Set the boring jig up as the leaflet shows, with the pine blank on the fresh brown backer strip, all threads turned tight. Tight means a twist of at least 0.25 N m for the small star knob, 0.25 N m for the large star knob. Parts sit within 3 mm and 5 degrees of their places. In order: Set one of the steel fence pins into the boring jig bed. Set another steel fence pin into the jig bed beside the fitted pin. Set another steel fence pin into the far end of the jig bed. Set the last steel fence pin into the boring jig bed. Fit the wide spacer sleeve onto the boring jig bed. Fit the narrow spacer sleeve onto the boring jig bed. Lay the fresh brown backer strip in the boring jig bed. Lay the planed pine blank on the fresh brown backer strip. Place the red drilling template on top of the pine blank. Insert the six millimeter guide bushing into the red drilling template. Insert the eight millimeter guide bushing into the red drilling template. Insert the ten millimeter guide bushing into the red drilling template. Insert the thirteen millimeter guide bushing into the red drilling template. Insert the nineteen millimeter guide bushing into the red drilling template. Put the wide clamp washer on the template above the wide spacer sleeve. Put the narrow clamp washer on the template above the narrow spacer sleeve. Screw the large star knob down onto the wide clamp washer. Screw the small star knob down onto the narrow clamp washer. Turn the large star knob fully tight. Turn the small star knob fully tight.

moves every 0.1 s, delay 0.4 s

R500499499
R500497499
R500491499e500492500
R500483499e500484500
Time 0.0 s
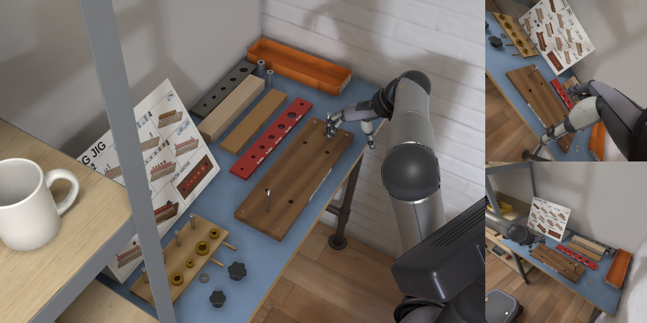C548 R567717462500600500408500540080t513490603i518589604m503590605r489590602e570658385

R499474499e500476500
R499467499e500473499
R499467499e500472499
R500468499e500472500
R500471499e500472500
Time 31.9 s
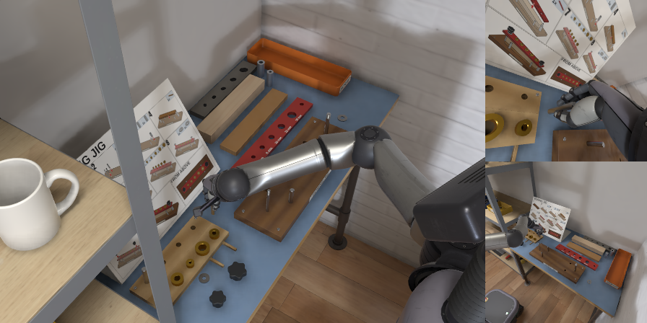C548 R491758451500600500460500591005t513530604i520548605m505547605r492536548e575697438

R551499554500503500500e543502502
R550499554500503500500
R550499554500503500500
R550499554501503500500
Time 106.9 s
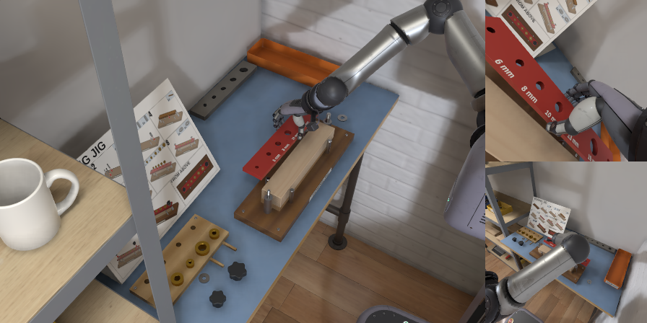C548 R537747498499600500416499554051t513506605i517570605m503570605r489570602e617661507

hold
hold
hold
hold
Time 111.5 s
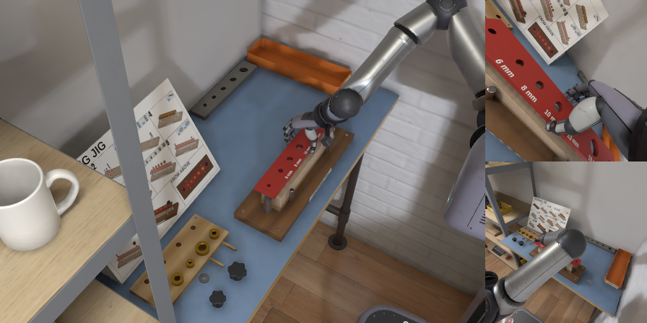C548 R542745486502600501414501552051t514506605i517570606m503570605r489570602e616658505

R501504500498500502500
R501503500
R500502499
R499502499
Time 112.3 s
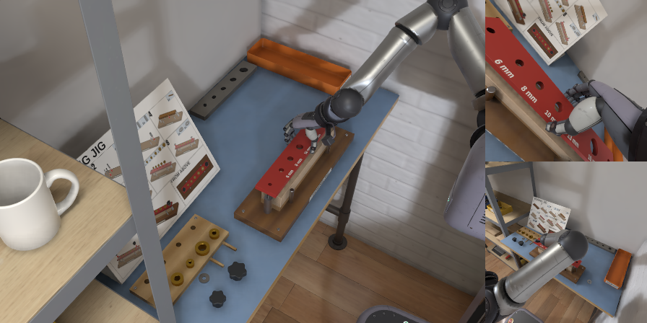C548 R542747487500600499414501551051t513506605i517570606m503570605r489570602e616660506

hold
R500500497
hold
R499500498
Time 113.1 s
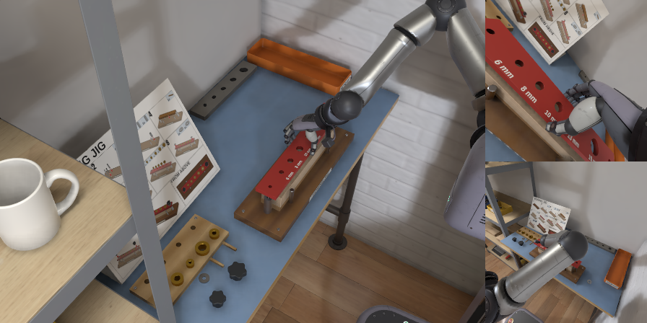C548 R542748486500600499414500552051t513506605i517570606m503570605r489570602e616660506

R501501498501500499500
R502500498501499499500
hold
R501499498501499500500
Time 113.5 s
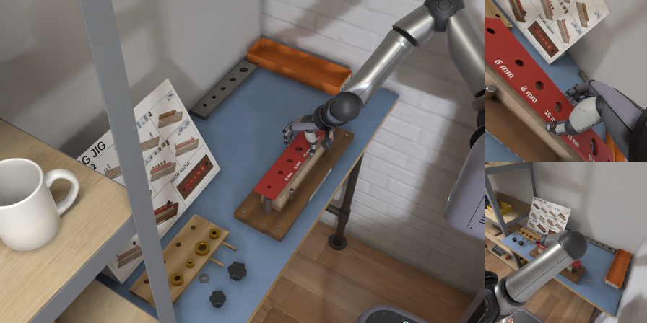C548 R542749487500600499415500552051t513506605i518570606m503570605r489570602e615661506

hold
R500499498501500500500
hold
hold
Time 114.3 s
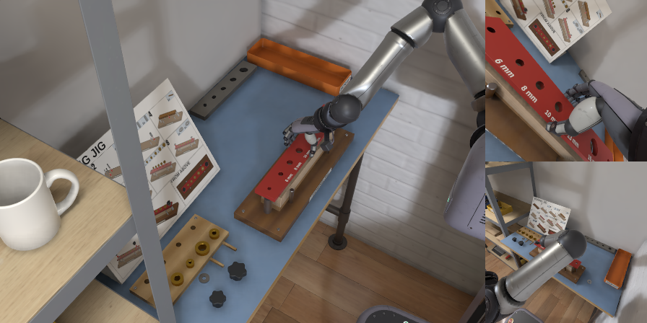C548 R542750486501600501414500552051t513506604i518570606m504570605r489570602e614661505

R501506499
R501504499
R502502498
R501501498
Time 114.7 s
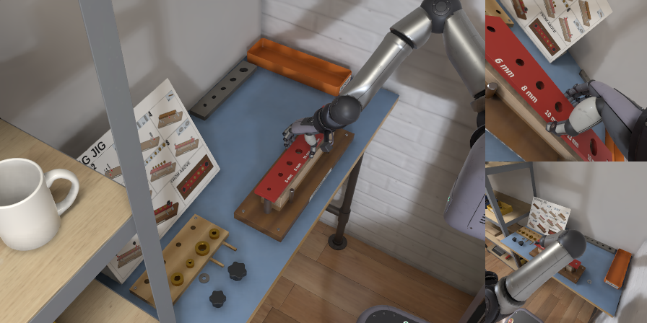C548 R542751486501600501414500552051t513506604i518570606m504570605r489570602e613661505

R501500497
R500500497
R499499498
R499500499
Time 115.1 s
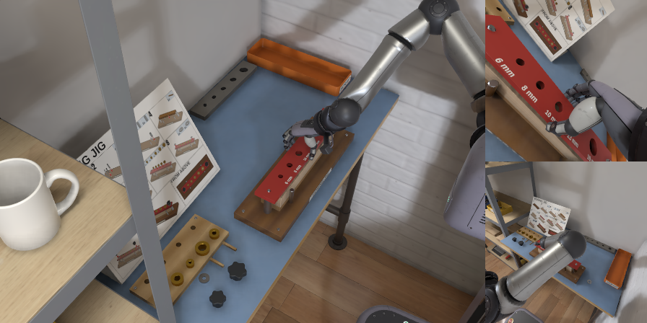C548 R542753486501600501415500552051t513506604i518570606m504570605r489570602e613662505

hold
R501501499
R501503499
R501504499
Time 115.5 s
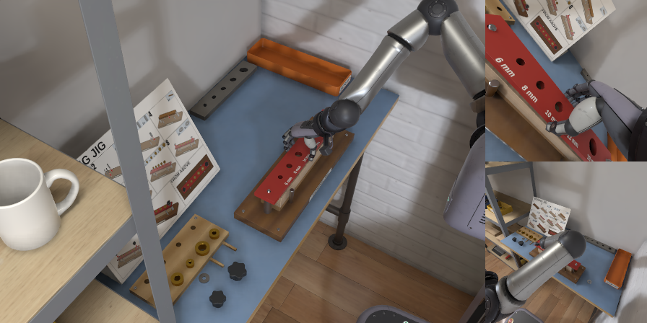C548 R542753486501600501415500552051t513506604i518570605m504570605r489570603e612663505

R501504499t498527496
hold
R501500498
hold
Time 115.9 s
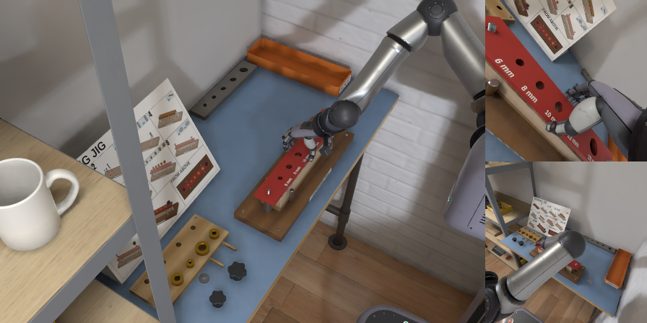C548 R542755486501600501415500552051t513506604i518570605m504570605r489570602e612663505

hold
hold
hold
Rt499514499i500493499m500496499r500498500
Rt500500499i500499500m500499500r500500501
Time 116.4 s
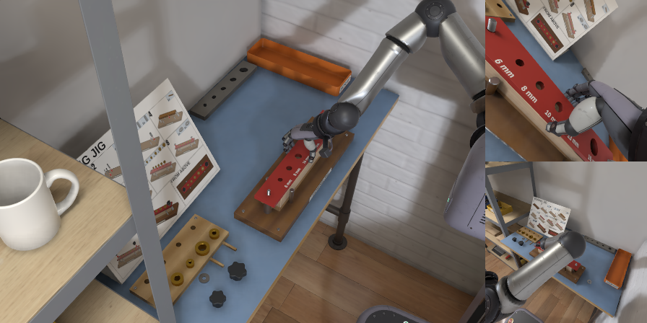C548 R542756486501600501415500552051t513506604i518570605m504570605r489570602e611664505

Rt500499500i500501500m500501500r500502500
R500497499t500498500i500503500m500503500r500503500
R501491498t500497500i500504500m500504500r500504499
R501483499t500493500i500508500m500508500r500508500
R500474499t499495500i500506500r500507500e512487499
R500468499e514484498
R500469499t500501500e513485498
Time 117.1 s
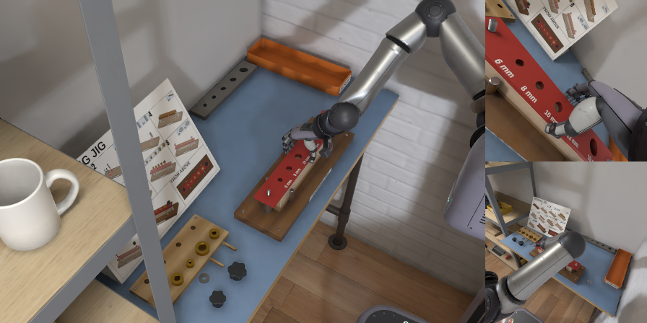C548 R542755486501600501414500552057t513503604i518573605m504572605r489573603e612663505

R500474498t500501500e511487498
R500483498
hold
hold
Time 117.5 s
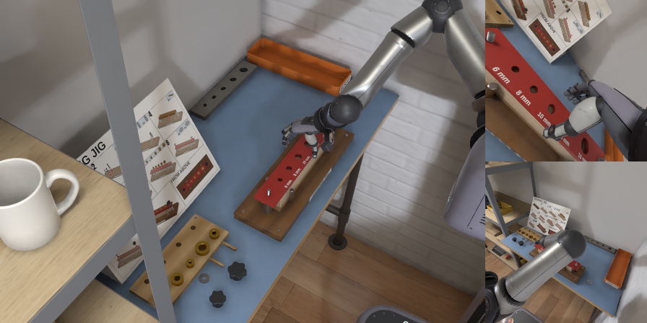C548 R542747486501600501414500552069t513498604i518579605m504579605r489580603e616659505

hold
hold
Ri500501500
Rt500498500i501503500m500502500r500495500
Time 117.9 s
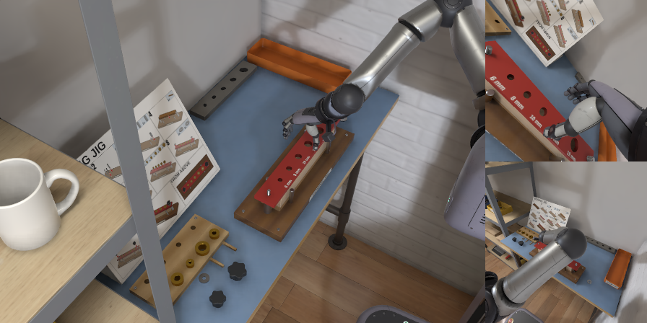C548 R542742486501600501414500552068t513498604i518579605m504580605r489580603e617657504

Rt500495500i501507500m501505501r501474493
Rt500492499i502508499m501508500r502457474
Rt500493499i502506499m501508500r502462461
Rr502482462
Rr501496478
Ri500501500r500500492
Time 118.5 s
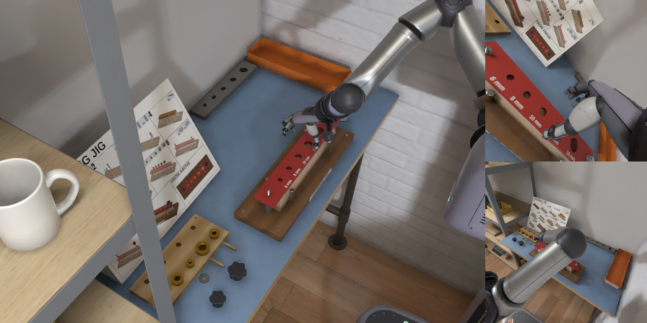C548 R542742486501600501414500552079t513493604i519587605m504585606r490552594e617657504

Rr500500497
B501502500
B504510500
B509521500
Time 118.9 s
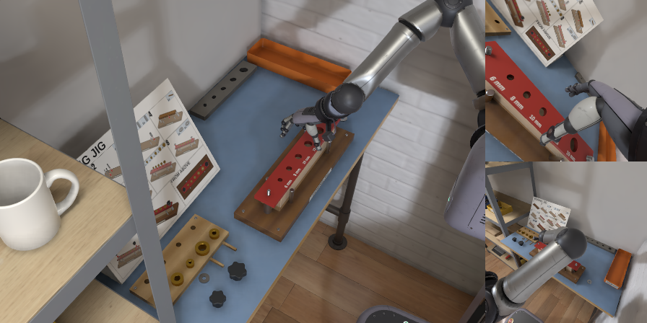C548 R542742486501600501414500552080t513489603i520589604m505590605r492534557e617657504

B515532499
B519542499
B522550499
B525556499
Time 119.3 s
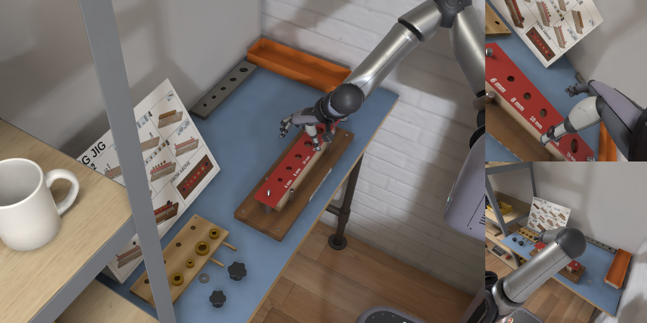C548 R540742484500600501414500552080t513489603i520588605m505590605r492534555e614657502

B527560499
B528562499
B527562499
B527560499
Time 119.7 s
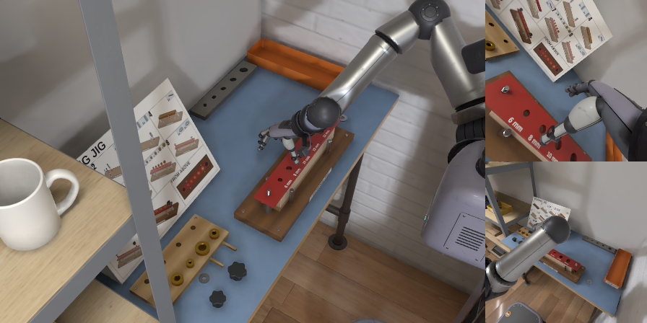C548 R522742470501600501415500552080t513489603i520588605m505590605r492534555e597657488

B525556499
B522550500
B518542500
B515533500
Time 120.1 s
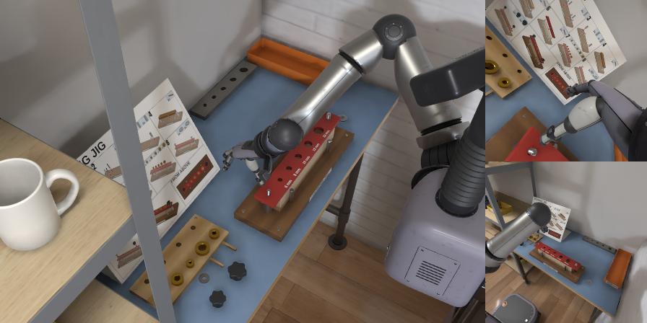C548 R500742453501600501415500552080t513489603i520588605m505590605r492534555e576657471

B510522499
B505511499
hold
hold
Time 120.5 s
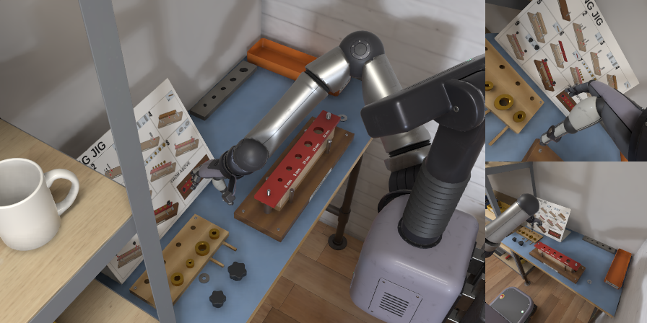C548 R484742441501600501415500552080t513489603i520588605m505590605r492534555e560657459

hold
hold
hold
R497507490500506500500t500506502i500494501m501494500
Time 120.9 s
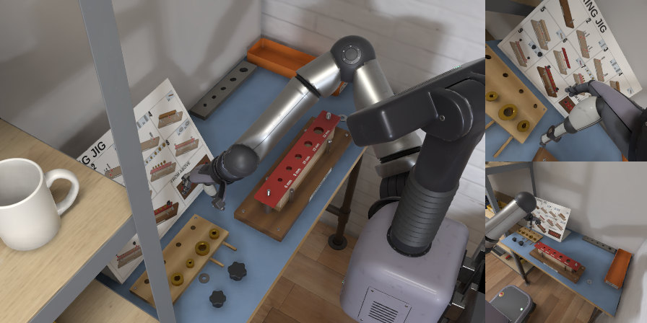C548 R482742439501600501415500552080t513489603i520588605m505590605r492534555e558657457

R495514483500513500500t500512502i500488501m501488500
R492521474500519500500t500512501i500489500m500488500
R490524470500523500500t500511500m500488500
R490526468500524500500t500508499i500493499m500488500
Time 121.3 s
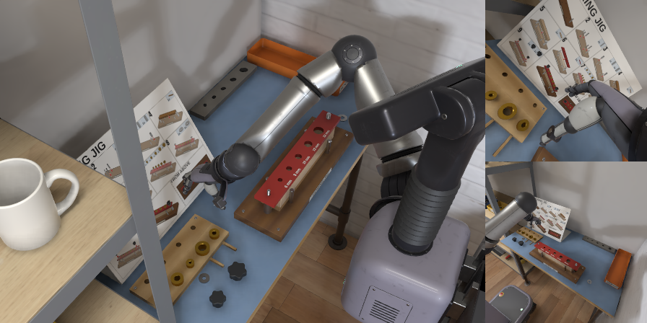C548 R482742439501600501415500553080t513490604i520586605m505588605r492534555e557657457

R490527468500525501500t500510500i500489500m500488500
R490527468500525501500t500511500i500488500m500489500
R490527468500525501500t500510500i500495500m500495500
R491526468500524500500t500503500i500496500m500496500
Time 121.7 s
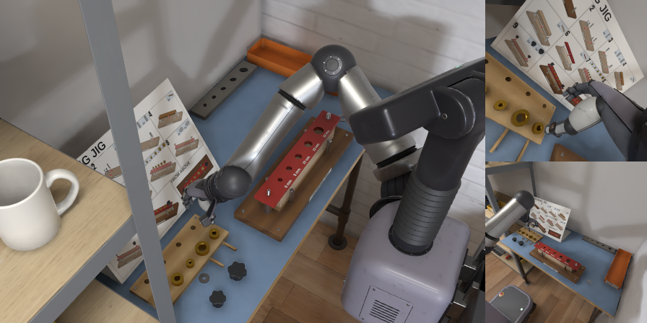C548 R479750431501600500430500571055t513505605i520574605m505572605r492534555e544660450

R491526469500523500500t500503500
R493525475500519500500t500504499i500496499m500496499
R495522481500514500500t500502500i500499500m500500499
R498515489m500501500
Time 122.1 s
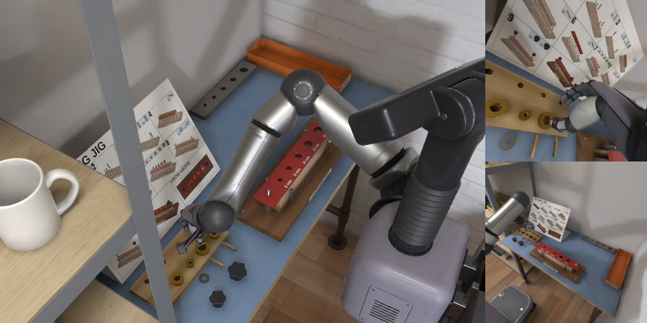C548 R476759421500600500452500588034t513516605i520563606m505562605r492534555e531667440

hold
R500502498500501501500
hold
hold
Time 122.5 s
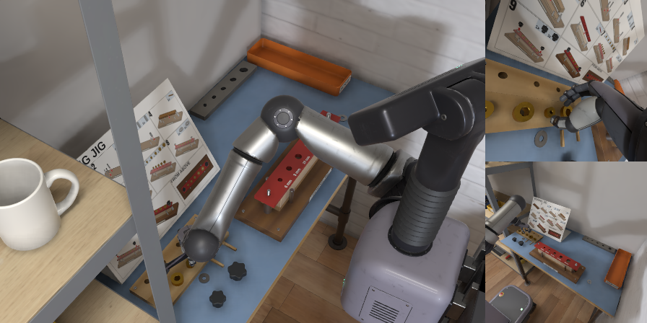C548 R473766414501600500469500595030t513518605i520561605m505561605r492534555e523675432

hold
R501503500t500504500i500498500m500499500
R502508501t500507498i500496499m500497499r500500498
R502512501t500506500i500494500m500495500r500500501
R501514500t500504500i500495500r500500501
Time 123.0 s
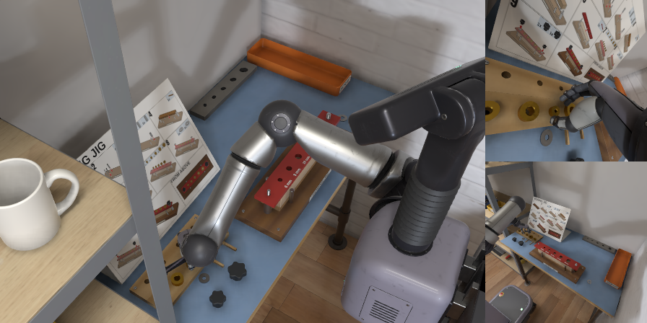C548 R473767414500600500470500595031t513517605i520561606m505561605r492534555e523676432

R501510500i500496500m500496500r500500501
Rt500503500i500495500m500495500
Rt500504500i500495500m500495500
R500500499t500502500i500495500m500495500
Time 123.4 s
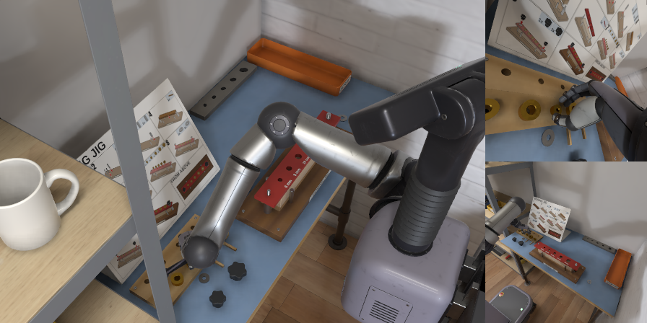C548 R474770414500600500470500595020t513524604i520556605m505557605r492534556e522678431

Ri500498500m500499500
Rt500506498i499497499m500499499r500500499
Rt501509497m500498498r500500497
hold
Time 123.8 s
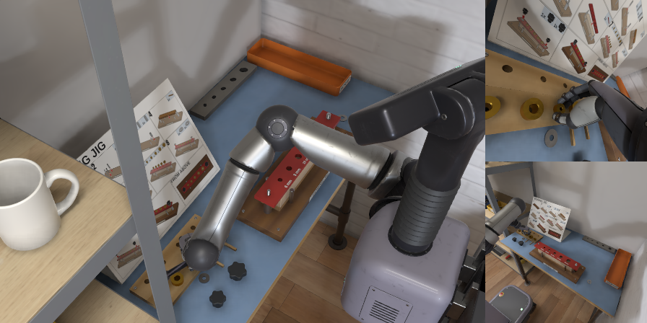C548 R474771414500600500470500595015t513525605i520552606m505552605r492534556e522678431

Rt501508498i499495498m500496499r500500498
R501500500r500500498
Rr500500498
R501500501
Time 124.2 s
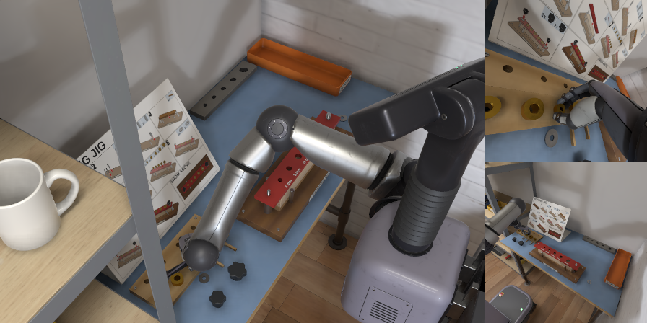C548 R474772414500600500470500595013t513526604i520552606m505553605r492534553e522679431

Rr500500498
hold
hold
R501486500i500496499r500501499
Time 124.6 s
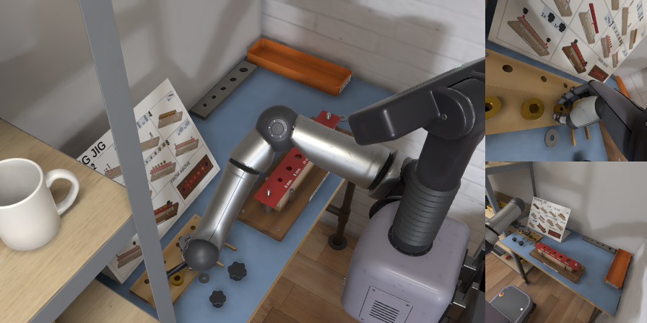C548 R474772414500600500470500595013t513525604i520551605m506552605r492534551e522678431

R503473502500501500500
R512463511500506500500
R524462522501511500500
R537466533501517500500r500501499
R545471541500521500500
